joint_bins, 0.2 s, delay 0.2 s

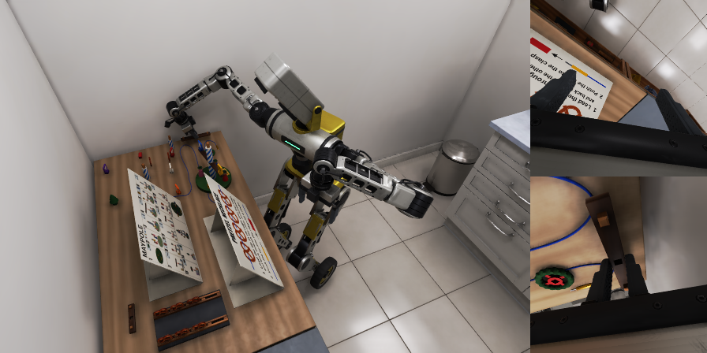R joints 54 107 -81 86 -82 88 5, 153 -618 49, -38 7 -92, -43 -90 11, 19. L joints 133 65 -94 120 125 -110 61, 299 260 314, 0 0 -100, 0 100 0, 110. Torso joints 341. Base. Camera 891 604 1147, -50 -48 -72, -69 72 -1

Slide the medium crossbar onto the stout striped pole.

127 130 149 140 145 146 170 1 128 128 128 128 128 128 128 255 127 128 128 128
